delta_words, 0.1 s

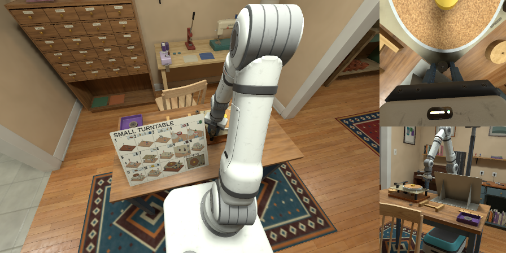R 133 642 471, 0 100 1, 89 0 -46, 35. Base. Head -11 51. Camera 1546, 0 78 62, 100 0 0

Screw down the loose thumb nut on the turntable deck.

R right 0 ccw 23 B500500500
